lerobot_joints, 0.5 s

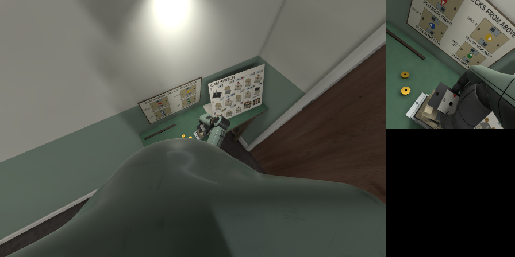R joints 37 3 96 30 -77 -55, 513 -190 101, 0 0 -100, 96 29 0, 27, tips 18 25 148, 20 87 150, 8 54 76, -13 52 67. Torso joints 805. Camera 92 -14 965, 44 -10 -89, -22 -98 0
{"j1.pos": 37.4, "j2.pos": 3.2, "j3.pos": 95.7, "j4.pos": 30.1, "j5.pos": -77.0, "j6.pos": -55.2, "grip.pos": 23, "thumb_x.pos": 18.2, "thumb_y.pos": 24.8, "thumb_z.pos": 148.5, "index_x.pos": 19.7, "index_y.pos": 87.0, "index_z.pos": 149.6, "middle_x.pos": 8.3, "middle_y.pos": 54.1, "middle_z.pos": 75.9, "ring_x.pos": -13.4, "ring_y.pos": 52.1, "ring_z.pos": 67.5, "t1.pos": 804.9}

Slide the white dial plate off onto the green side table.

{"j1.pos": 34.6, "j2.pos": 6.1, "j3.pos": 94.5, "j4.pos": 25.3, "j5.pos": -81.5, "j6.pos": -53.3, "grip.pos": 10, "thumb_x.pos": 20.3, "thumb_y.pos": 38.4, "thumb_z.pos": 146.6, "index_x.pos": 21.1, "index_y.pos": 74.7, "index_z.pos": 147.6, "middle_x.pos": 8.3, "middle_y.pos": 53.3, "middle_z.pos": 76.5, "ring_x.pos": -13.4, "ring_y.pos": 51.3, "ring_z.pos": 67.7, "t1.pos": 804.9}
